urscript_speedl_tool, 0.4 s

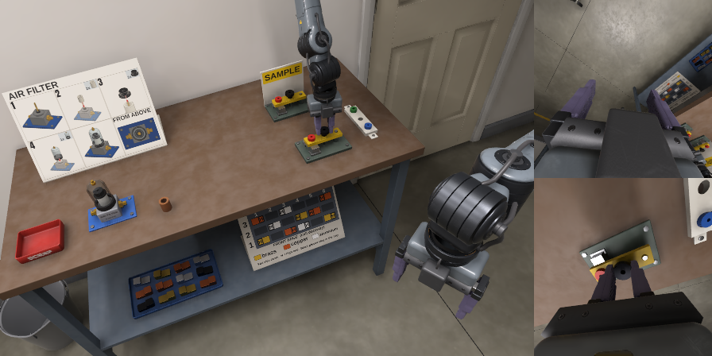R 100 805 950, 0 100 0, 99 0 12, 29. L 202 600 295, 0 100 0, -77 0 64, 94. Base. Camera 882, -7 73 68, 100 10 0

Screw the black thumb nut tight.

speedl(in_tool([0.001, -0.001, 0.001, 0.00, 0.01, 2.10]), a=5) # right
rq_move(255) # right
speedl(in_tool([0.000, 0.000, 0.000, 0.00, 0.00, 0.00]), a=5) # left
rq_move(0) # left
set_base([0.000, 0.000, 0.000])
